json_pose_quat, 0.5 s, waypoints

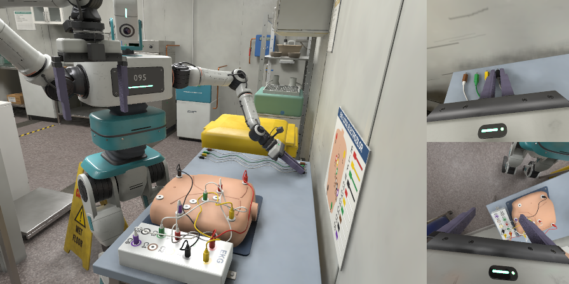R 370 -239 373, 0 0 -100, 0 100 0, 128. L 509 578 17, 71 40 -57, 49 -87 0, 14. Base. Camera 1048 -482 538, -68 65 -34, 68 73 3
{"right": {"position": [0.370, -0.239, 0.373], "rotation": [0.000, 0.001, 1.000, 0.000], "gripper": 0.128}, "left": {"position": [0.509, 0.578, 0.017], "rotation": [0.118, -0.858, -0.225, -0.447], "gripper": 0.014}, "base": [0.000, 0.000, 0.000]}

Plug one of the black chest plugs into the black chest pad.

{"right": {"position": [0.369, -0.240, 0.373]}, "left": {"position": [0.511, 0.576, 0.035], "rotation": [0.120, -0.865, -0.247, -0.421], "gripper": 0.000}, "base": [0.000, 0.000, -0.001]}
